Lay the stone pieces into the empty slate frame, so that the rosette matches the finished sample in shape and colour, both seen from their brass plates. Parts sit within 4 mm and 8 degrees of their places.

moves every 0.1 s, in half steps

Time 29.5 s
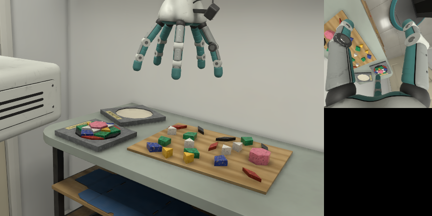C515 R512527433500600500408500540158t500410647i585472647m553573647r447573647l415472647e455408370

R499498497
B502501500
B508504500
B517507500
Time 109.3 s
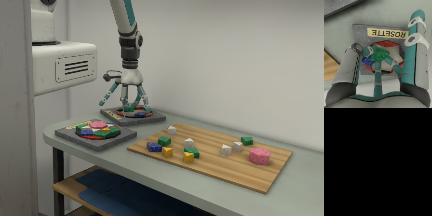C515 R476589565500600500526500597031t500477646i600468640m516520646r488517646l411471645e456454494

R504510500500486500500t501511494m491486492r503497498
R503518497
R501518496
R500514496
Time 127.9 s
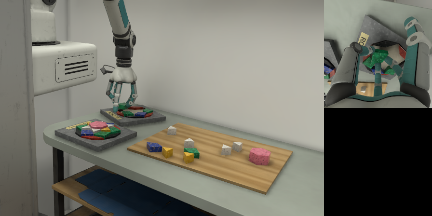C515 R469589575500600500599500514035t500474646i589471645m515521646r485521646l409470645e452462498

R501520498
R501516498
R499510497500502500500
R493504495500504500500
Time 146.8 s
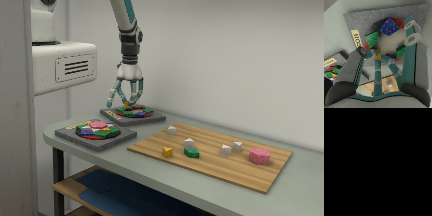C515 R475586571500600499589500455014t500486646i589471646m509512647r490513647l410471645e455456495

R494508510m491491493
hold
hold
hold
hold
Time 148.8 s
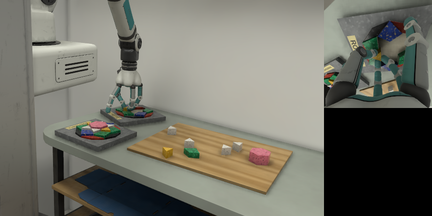C515 R474591571500600500589500454014t500486646i589471646m509512647r490513647l410471645e455461497

Rt500503499m498498499r502498499
Rt500499500m500501500r499500500
Rr499501500
Rm500501500
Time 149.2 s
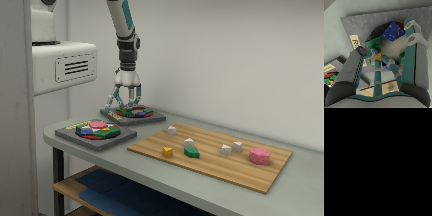C515 R473591570500600500590500455017t500484647i589471646m510513647r490513647l410471645e455460497

Rt500500499r499501500
Rt500497499m501503499r498503500
Rt500496499m502503499r497504500
Rt500497500r497504500
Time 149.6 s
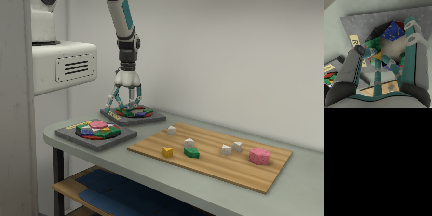C515 R473592570500600500589500455022t500481646i589471646m511515646r488515646l410471645e455460497

Rt500499500r499503500
Rr500501500
Rt500501500
R500498496
hold
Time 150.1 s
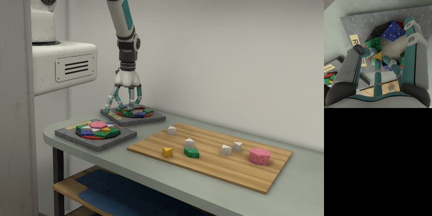C515 R473592570500600500589500455025t500481646i589471646m512517646r488517646l410471645e455460497

R497496497
R497496497
Rt500499500i509497495l491497495
R500498496t500499501i513496492l486495492
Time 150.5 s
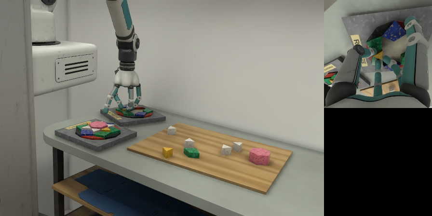C515 R472591570500600500589500455025t500481646i593470644m512517646r488517646l407470643e454459497

Ri513496492l485495491
Ri512496492l490497493
Rl494498496
R501494498500498500500
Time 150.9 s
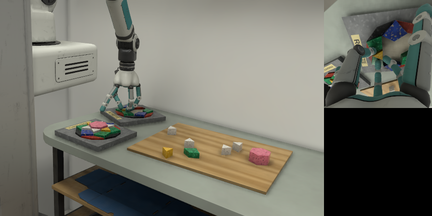C515 R472591570500600500590500455025t500480647i607465634m513517646r488517646l393465634e454459497

R501480498500492500500i501500499
R505464493500482500500t500498500i501500499m501502501r499501501l499500499
R518456471500472500500t500494500i503499497m503505500r497504500l497499497
R535456445500466500500t500491500i505499496m505507500r495507500
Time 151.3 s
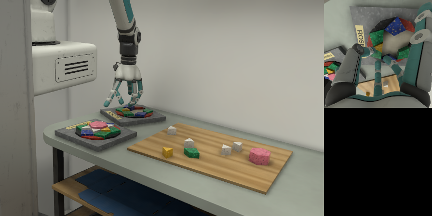C515 R475584566500600500596500470031t500476647i609465633m514519647r486519646l393465634e455454494

R550472423500466500500i504499496m504506500l494498494
R559488412500466500500i503499497l493498494
R561498408500464500500t500498500
R560498410500464500500l496499496
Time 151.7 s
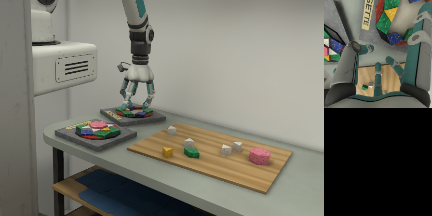C515 R487582547500600501600500497043t500470647i609465633m517524647r483524646l389464631e461443486

R560498410498464499500i502499498l497499497
R561498408498464499500
R561498408500464500500
R561498408500464500500i504499496
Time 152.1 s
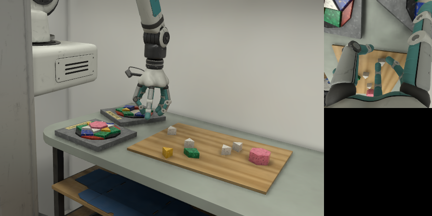C515 R500582528500600501597500524043t500470647i609464633m517524647r482524646l388464630e469437477

R561498408498464499500
R561500408498464499500
R558500409498466499500i503499498
R558498409500466500500
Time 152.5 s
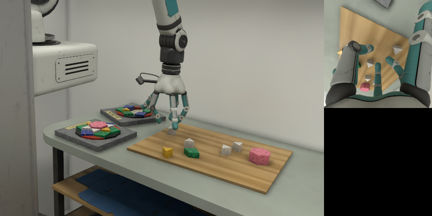C515 R513582508500600500587500549043t500470647i610464632m517524647r482524646l388464630e477433468

R560498410500464500500i504499496
R560500410498464499500i502499498
R556500415498464499500
R550500423501464498500
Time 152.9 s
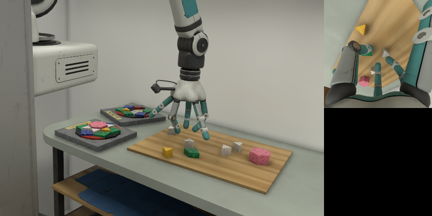C515 R526582489499600500571500571043t500470647i613463629m517524647r482524646l388464630e485432458

R537502439501470498500
R525506460498478499500
R512504481498488499500
hold
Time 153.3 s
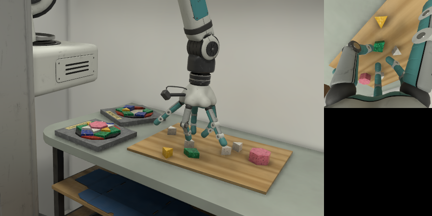C515 R531583482500600500560500580043t500470647i613463629m517524647r482524646l388464630e489432453

hold
hold
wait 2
R496500499
hold
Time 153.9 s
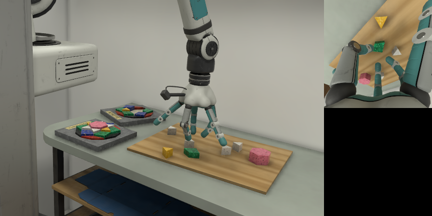C515 R531583482500600500560500580043t500470647i613463629m517524647r482524646l388464630e489432453

hold
R498498499
hold
R498502499
R498522499
R500542500500498500500
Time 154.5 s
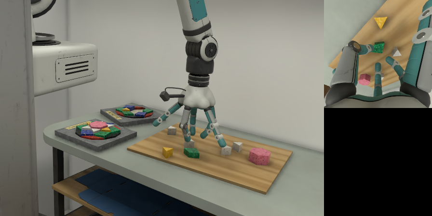C515 R530585482500600500560500580043t500470647i613463629m517524647r482524646l388464630e490433454

R501550498
R501544498t500502500m499498500r501499500l499499499
R497530497t500505500m497496500r503496500
R496516499t500505500
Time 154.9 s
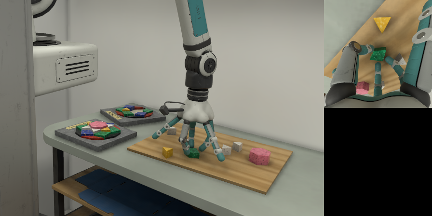C515 R531594482500600500560500580042t500471647i613463629m517523647r483524646l388464630e494440457

Rt500505500m497496500r503496500l499500499
Rt500505500m497496500r503496500
R501498498t500501500m497496500r500499500
Rt500504498m498497498r502497498
Rt500509495i496501503m495494496r504494496l501500501
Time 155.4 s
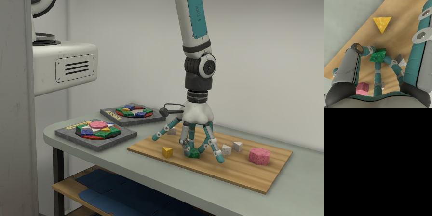C515 R531596482500600500560500580033t500475647i613463629m514519648r485520647l389464631e495441457

Rt500510495i494502505r505493496l505502504
R498496499i494502505m495494496l507502506
R498482499i494502505l507502505
R497464503i494502505r505494497l506502505
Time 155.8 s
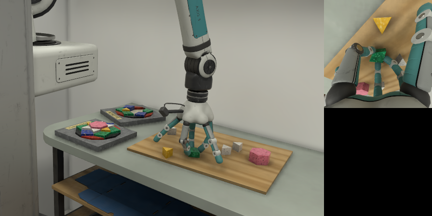C515 R531594482500600500560500580031t500477646i606465634m514519646r485520646l395466636e494440457

R488452523i494502505l506502505
R477452547500498500500i494502504l506502504
R467466573500496500500t500509496i494502504l503501502
R460484590500494500500t500510495i494502504m494493496r506492496l502501501
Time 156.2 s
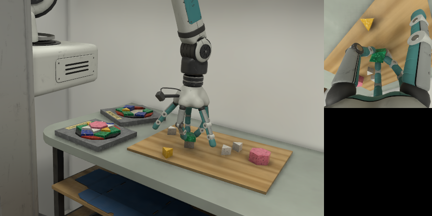C515 R526585492500600500558500581031t500477646i599467640m514519646r485520646l402468641e487434460

R457496597500494500500t500512494i494502504m494492495r507491495l503501502
R457498597500496500500i495502503m493491495
R458498595502496501500i497501501l503501502
R458498595502494501500
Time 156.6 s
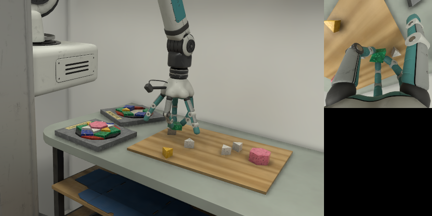C515 R517585514500600500555500583031t500477646i593470644m514519646r486520646l404469642e480438470

R458498595502494501500t500508496i498501501m495494497r505494497
R458498595502494501500i496501502
R458498595500494500500t500509495m494493496r506493496
R458498595500496500500t500509496m494494496r505493496
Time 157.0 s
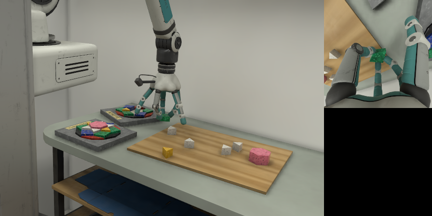C515 R508585535500600499551500586031t500477646i590470645m514519646r486520646l405469643e474444480

R458498595502496501500t500510496m494493496r506492496
R460498596502494501500t500511495m493492495r507491495
R460498596502494501500t500512494m493491495
R458498593502494501500
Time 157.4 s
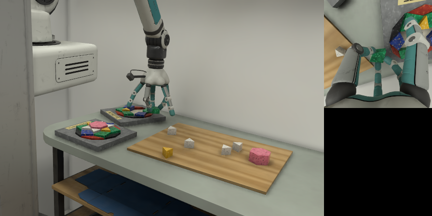C515 R499585557500600499548501588031t500477646i589471645m514519646r486520646l405469643e468453489

R458498593
R460498594502496501500
R462500590503494499500
R466502579503494499500
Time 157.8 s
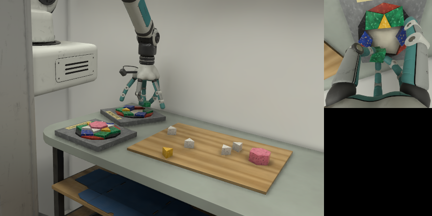C515 R490586578500600500545500589031t500477646i589471645m514519646r486520646l405469643e462467497

R476510555502496501500
R487514532500496500500
R496510511
hold
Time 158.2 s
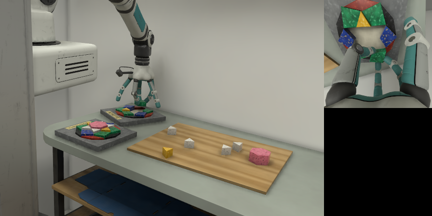C515 R486588587500600499542501591031t500477646i589471645m514519646r486520646l405469643e460478500

R501496496502500501500
R501496496
hold
R499502497502502501500m492492495r507490495
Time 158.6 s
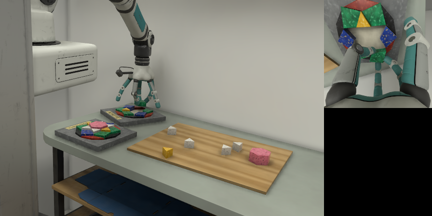C515 R486588587500600500542500591031t500477646i589471645m514519646r486520646l405469643e460477500

R499506497502504501500
R501512496500504500500
R501518496
R501516496
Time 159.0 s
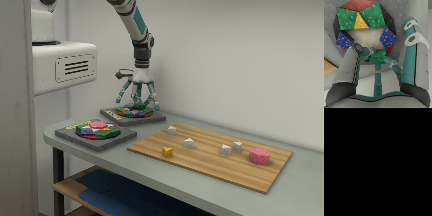C515 R486591587500600500544500590031t500477646i589471645m513519646r485520646l405469643e460479501

R501510498
R502504501500504500500t500507497m495495497r506493496
R504500501500506500500t500505498m496496498r504495497
R504498500t500502499m499499499r502498499
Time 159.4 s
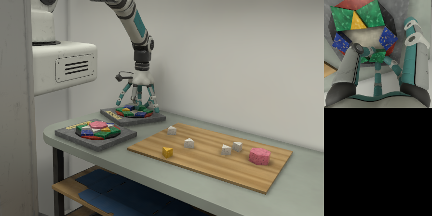C515 R486593587500600500546500589031t500477646i589471645m513519646r485520646l405469643e460482501

Rt500500499m500501500r500501500
hold
Rt500500499m500501500r499501500
Rt500499500m500501500
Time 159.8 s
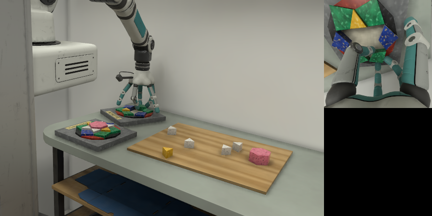C515 R486593587500600500547500588034t500475646i589471645m514520647r484521647l405469643e460482501

Rt500497500m502503500r498502500
Rt500497500r498503500
hold
R501498496i502500499l499500499
